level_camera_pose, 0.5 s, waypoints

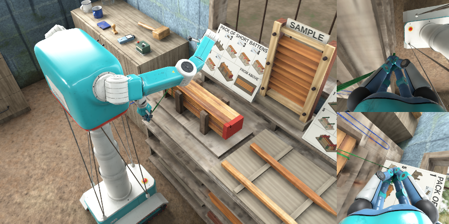R 126 978 1452, -15 74 66, 91 -17 39, 0, tips 0 -3 124, 6 0 126, 0 4 127, -6 0 125. L -196 1280 1215, 13 99 7, -23 10 -97, 0, tips 0 5 125, 4 0 127, 0 -5 127, -5 0 127. Base. Camera 2093, -4 71 70, 100 6 0
R532745613485574566591483539000t500500500i500500500m500500500r500500500 L451820554513599507477510403000t500500500i500500500m500500500r500500500 B500500500

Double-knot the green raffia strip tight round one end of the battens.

R533743614486573567591482538000t500531473i456500455m500452452r540500458 L450821553512599507477510403000t500466471i451500452m500550451r547500453
